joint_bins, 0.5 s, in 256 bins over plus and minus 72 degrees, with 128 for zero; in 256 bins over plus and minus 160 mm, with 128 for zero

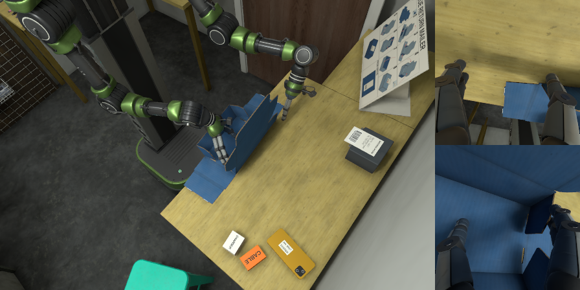R joints -19 1 101 23 -74 68, 574 -50 867, 67 -8 -74, 32 -87 38, 126, tips 0 -75 145, 12 74 146, -12 74 147. L joints 10 32 63 36 -98 89, 646 267 864, -2 7 -100, 7 -99 -7, 126, tips 0 75 146, 12 -74 147, -12 -73 147. Torso joints 659. Base. Camera 1025 -441 1913, -42 30 -86, 75 64 -14

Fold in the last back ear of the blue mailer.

128 128 128 128 128 128 255 128 128 128 128 128 128 128 128 128 123 92 178 132 137 127 255 128 128 128 128 128 128 128 128 128 128 128 128 128
